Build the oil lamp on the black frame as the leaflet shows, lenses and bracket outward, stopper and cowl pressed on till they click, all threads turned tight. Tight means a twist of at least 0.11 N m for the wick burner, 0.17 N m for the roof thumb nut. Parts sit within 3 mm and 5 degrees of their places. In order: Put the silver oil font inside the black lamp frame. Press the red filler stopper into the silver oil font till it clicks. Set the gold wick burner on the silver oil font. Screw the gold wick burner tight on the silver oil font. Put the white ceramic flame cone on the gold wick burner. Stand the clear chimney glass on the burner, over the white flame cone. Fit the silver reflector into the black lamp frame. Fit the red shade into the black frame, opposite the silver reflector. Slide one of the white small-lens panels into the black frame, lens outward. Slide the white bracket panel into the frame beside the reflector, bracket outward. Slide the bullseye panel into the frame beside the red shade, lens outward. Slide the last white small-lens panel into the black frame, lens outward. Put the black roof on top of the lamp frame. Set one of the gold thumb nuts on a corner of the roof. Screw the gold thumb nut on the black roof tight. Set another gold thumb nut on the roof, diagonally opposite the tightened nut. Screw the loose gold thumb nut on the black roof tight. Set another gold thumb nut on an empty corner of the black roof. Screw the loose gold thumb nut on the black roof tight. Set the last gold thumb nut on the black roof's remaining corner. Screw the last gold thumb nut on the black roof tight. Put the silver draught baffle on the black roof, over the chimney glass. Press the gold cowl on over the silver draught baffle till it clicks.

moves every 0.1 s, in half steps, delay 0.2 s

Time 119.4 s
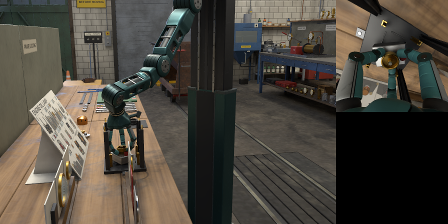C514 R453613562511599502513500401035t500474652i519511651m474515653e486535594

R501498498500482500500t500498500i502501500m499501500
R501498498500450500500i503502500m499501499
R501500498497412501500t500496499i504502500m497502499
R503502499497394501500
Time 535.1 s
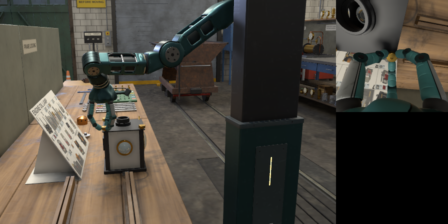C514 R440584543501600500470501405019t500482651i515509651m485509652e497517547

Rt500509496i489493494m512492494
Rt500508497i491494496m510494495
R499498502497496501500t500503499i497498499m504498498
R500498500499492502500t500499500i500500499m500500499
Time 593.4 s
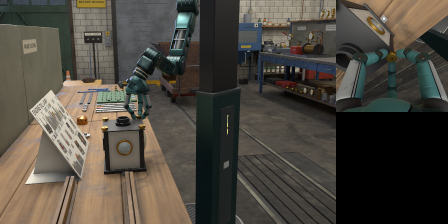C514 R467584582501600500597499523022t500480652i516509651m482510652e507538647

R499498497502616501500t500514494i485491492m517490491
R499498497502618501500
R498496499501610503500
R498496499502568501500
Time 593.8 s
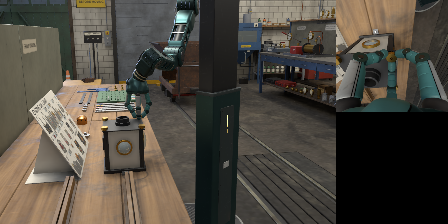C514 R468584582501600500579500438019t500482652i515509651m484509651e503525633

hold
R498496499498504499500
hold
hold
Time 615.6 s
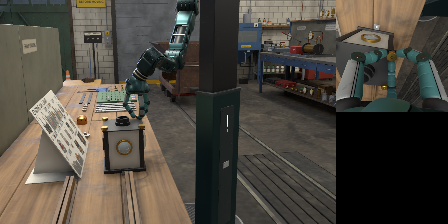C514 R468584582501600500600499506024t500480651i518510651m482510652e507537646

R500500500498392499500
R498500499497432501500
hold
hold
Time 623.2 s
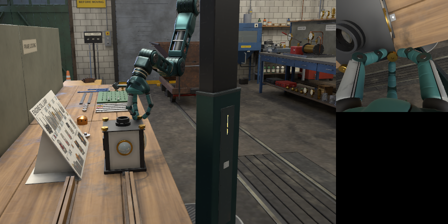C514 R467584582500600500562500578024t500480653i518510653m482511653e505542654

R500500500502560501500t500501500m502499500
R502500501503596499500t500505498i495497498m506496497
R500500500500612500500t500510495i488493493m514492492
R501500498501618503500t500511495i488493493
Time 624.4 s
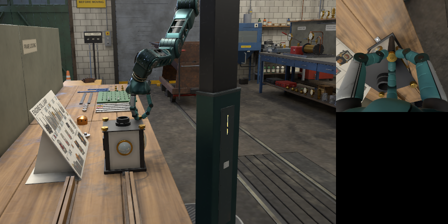C514 R468584582500600501557501418019t500482652i515509652m485509652e500518629

hold
hold
R498498499500496500500t500509496i490494494m512493494
R498496499500492500500t500503499i496498499m504498499
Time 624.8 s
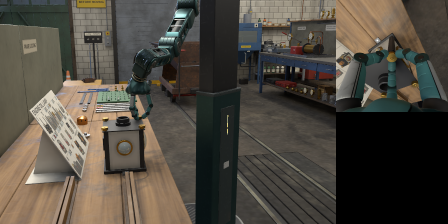C514 R468584582500600501557500418019t500482652i515509652m484509652e500517629

R499496502498486499500t500499500i501500500m499500500
R499498502498476499500t500499500m499501500
R500500500498440499500t500498499i501501499m498501499
R501502498500402500500t500498499i501501499
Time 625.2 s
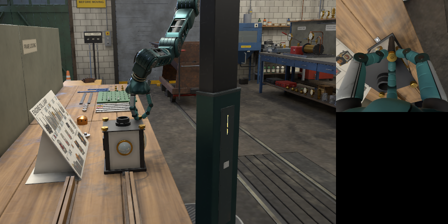C514 R467584582501600500566500424022t500481652i517510653m483510652e501520631

R502500501500386500500t500498500m498501500
R501500503500382500500
R500500504498382499500
R499500502498384499500t500499500i501501500m499501500
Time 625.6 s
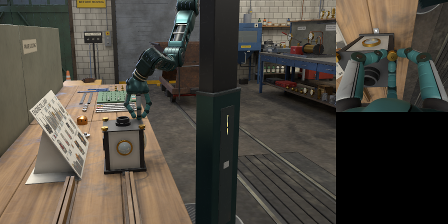C514 R467584582501600501600499495026t500478652i518511652m481511652e506534642

R499502502497384501500t500499500
R499502502497392501500t500499500
R500500500498432499500i501501501
R500500500498476499500t500499501m499501501
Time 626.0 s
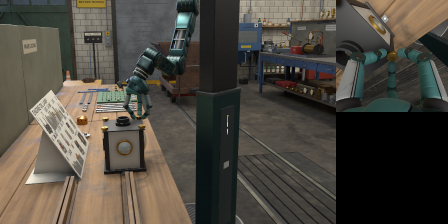C514 R467584582500600501575499566028t500477652i519511652m480511652e506542653

R500500500
Rt500499500
Rt500503500i497499500m503499500
R499500502500504500500t500502499i498499499m502499499
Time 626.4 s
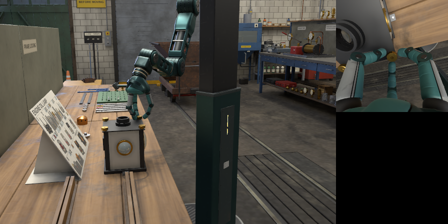C514 R467584582500600500561500580031t500476653i520512653m479512653e505542654

R499502502500508500500t500506498i494496497m507496497
R502502501502514501500t500502500i498499500m502499500
R500500500502524501500t500502500i497498500m503498499
R500500500501560498500t500506497i492495496m510494495
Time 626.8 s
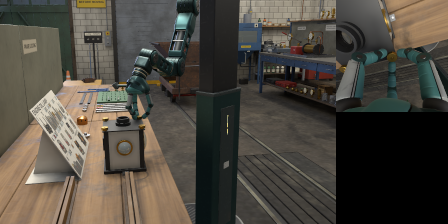C514 R467584582500600500564500577023t500480651i517510651m482510652e505542654

R502500501501596498500m510494495
R501500498502614501500t500505498i494497497m508496497
R499500497501618503500t500506498i493496497m509495496
R499498497501618503500t500508497i491495496m511494495
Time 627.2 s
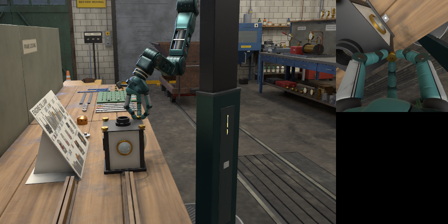C514 R467584582501600501597498522020t500481651i515509651m483510651e506538647

R499498497502616501500t500509496i489493494m512493494
R499498497500616500500t500510495i487492492m514492492
R498498499500608500500t500512494i485491491m515491491
R498498499502568501500
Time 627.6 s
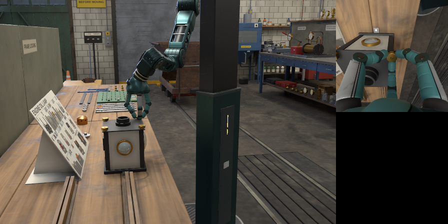C514 R468584582500600500585500447019t500482651i515509651m484509651e503525634

hold
R497496501
R497496501499500497500
hold
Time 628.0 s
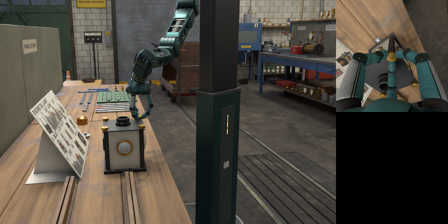C514 R468584582499600501557501418019t500482651i515509651m484509651e500518629

hold
R498498499498496499500t500508496i489493494m511493494
R498498499498492499500t500503499i496498498m504498498
R497498501498486499500t500499500i501500500m499500500
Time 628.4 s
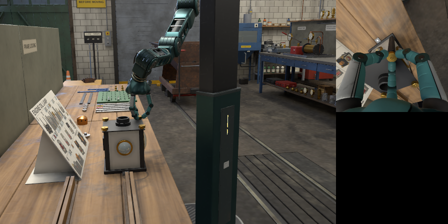C514 R468584582500600501557501418019t500482651i515509651m484509651e500517629

R498498499498476499500t500499500m499501500
R498498499498440499500t500498500i501501500m499501500
R500500500500402500500
R501502503500384500500
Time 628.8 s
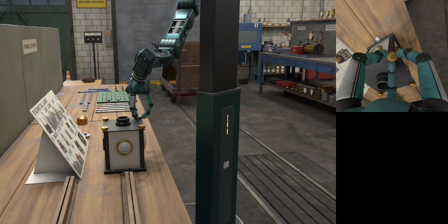C514 R467584582500600500569500428023t500480651i518510652m483510651e502523633

R501500503500382500500i499499499
R501500503498384499500
R499502502498384499500
R499502502498382499500t500499500i501500500m499500500
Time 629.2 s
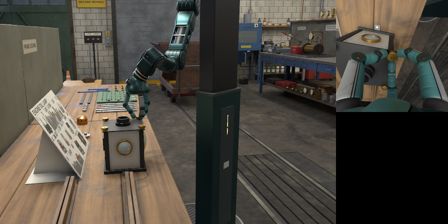C514 R468584582501600501599499517024t500480651i518510651m482510651e506537646

R500500500498390499500
R498500499497434501500
R500500500497478501500
hold
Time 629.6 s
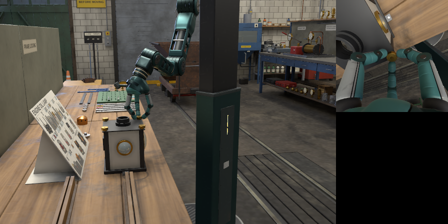C514 R467584582500600501564500577026t500479651i518510651m481511652e505542654

R500500500501500498500
Rt500499501i501501501m499500501
Rt500498501i502501501
Rt500501501i500500501m501500501
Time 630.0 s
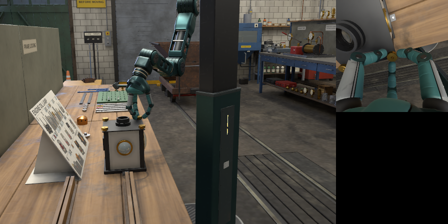C514 R467584582500600500561500580026t500479651i518510651m481511651e505542654

R501502503500504500500t500504500i497498500m504498500
R501502503500508500500i497498500
R502500501500512500500t500502499i498499499m503498498
R500500500500524500500t500505498i494496497m508495496
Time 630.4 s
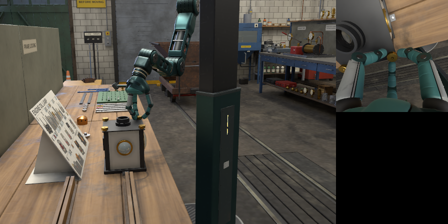C514 R467584582500600500562500578024t500480652i518510652m482511653e505542654

R500500500502560501500t500507497i492495496m510494495
R500500500502596501500t500506497i493496497m508495496
R500500500500614500500t500507497i493496496m510494495
R501498498500618500500t500508496i491495495m512493494
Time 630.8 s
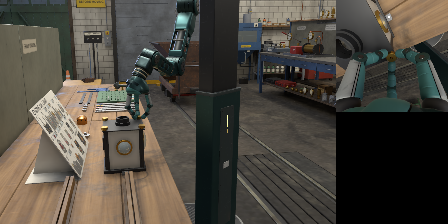C514 R467584582501600501590499544020t500482652i515509651m483510652e507540650

R501498498502618501500t500509496i489494494m514492493
R499498497502618501500t500511495i487493493m515491492
R499498497502616501500t500512494i485491492m516490491
R498498499502608501500
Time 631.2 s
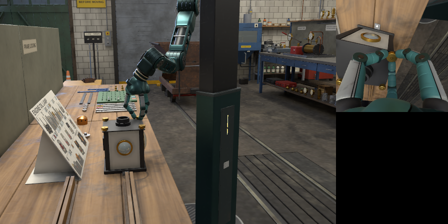C514 R468584582501600500595499468019t500482651i515509651m484509652e504529637

R497498501502568501500
R497496501500524500500
hold
hold
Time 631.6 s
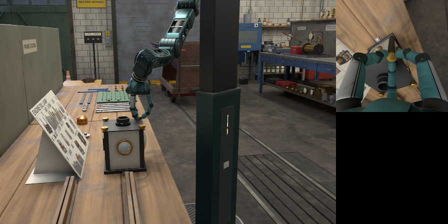C514 R468584582500600501557501418019t500482651i515509651m484509651e500518629

R498498499498496499500t500509496i489493494m512493494
R498498499498492499500t500503499i496498498m504497498
R498498499498486499500t500499500i501500500m499500500
R498498499500474500500t500499500
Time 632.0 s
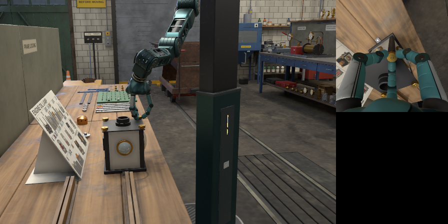C514 R468584582500600501558501418019t500482651i516509651m484509652e500518629

R498498499498440499500t500498500i501501500m499501500
R500500500499402497500
R502502501500386500500
R501500503499384502500
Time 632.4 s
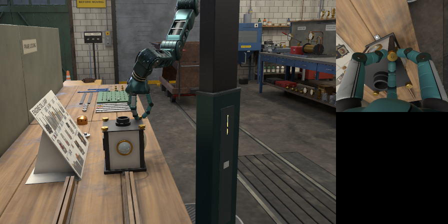C514 R467584582501600500588499452024t500480652i518511652m482510652e504528636

R501500503500382500500
R501502503500382500500t500499500i501500500m499501500
R499502502498384499500m498501500
R499500502498392499500t500498500i501501500
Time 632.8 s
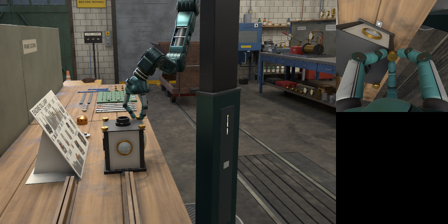C514 R468584582501600501596499528025t500479652i518511652m482510652e507539649

R498500499497432501500t500498501i501501501
hold
Ri501501501m499501501
R500500500501500498500
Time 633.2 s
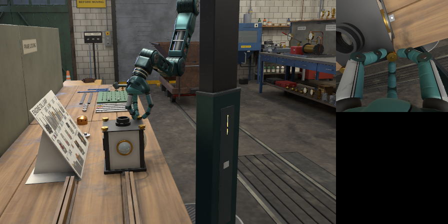C514 R467584582499600500561500579029t500477652i520511652m480511652e505542654

hold
R499500502
hold
hold
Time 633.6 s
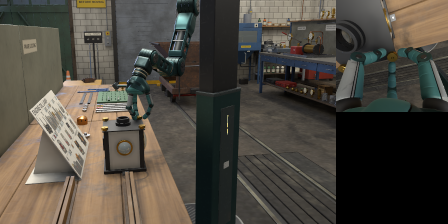C514 R467584582500600500560500580030t500477653i520512653m479512653e505542654

R502500501500504500500t500505500i495497500m505497500
R502500501500508500500
R500500500500514500500t500505500i495497500m505497500
R500500500500524500500t500505498i494496497m507496497
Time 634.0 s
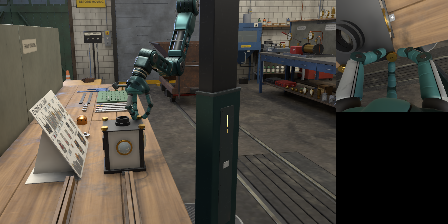C514 R467584582500600500562500578026t500479653i518511653m481511653e505542654

R502500501500560500500t500513493i484491490m518490489
R502500501500596500500t500520489i476486483m526485482
R500500500502614501500t500520489i476486484
R501498498502616501500t500524486i471484479m530482478
